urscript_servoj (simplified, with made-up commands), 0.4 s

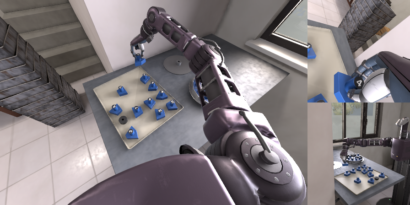R joints 82 31 -65 62 90 -72 -27, 636 -123 177, 0 0 -100, 59 81 0, 18, tips 13 24 105, 21 54 106, 5 54 105, -8 35 50, -18 34 45. Torso joints 629. Base. Head -20 57. Camera 119 -25 516, 50 -18 -84, -34 -94 0
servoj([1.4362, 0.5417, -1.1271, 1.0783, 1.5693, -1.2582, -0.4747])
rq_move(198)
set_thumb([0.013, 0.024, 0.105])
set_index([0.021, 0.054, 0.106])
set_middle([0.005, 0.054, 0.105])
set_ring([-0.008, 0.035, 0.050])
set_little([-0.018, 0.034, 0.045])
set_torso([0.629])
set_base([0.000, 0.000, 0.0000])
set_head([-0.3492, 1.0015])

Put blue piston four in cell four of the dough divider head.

servoj([1.4374, 0.5328, -1.1284, 1.0668, 1.5685, -1.2571, -0.4779])
rq_move(245)
set_thumb([0.014, 0.032, 0.103])
set_index([0.020, 0.049, 0.104])
set_middle([0.005, 0.051, 0.104])
set_base([-0.013, -0.017, -0.0461])
